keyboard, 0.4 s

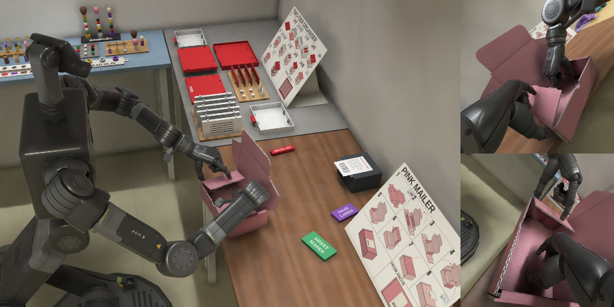R 42 1271 1184, 1 100 1, -25 -1 97, 25, tips 15 20 124, 14 77 125, 6 43 73, -9 40 65, -21 39 59. L -37 1207 1294, 34 93 -12, -92 36 18, 56, tips 15 0 125, 15 -97 125, 6 -44 75, -10 -40 66, -21 -39 59. Base. Camera 2088, 1 65 76, 100 -1 0

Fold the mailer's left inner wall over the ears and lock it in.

R> z3 L> d3 f5 i2 e3 j5 x8 thumb 1 -6 0 index -1 8 1 middle 0 0 -1 little 0 0 -1
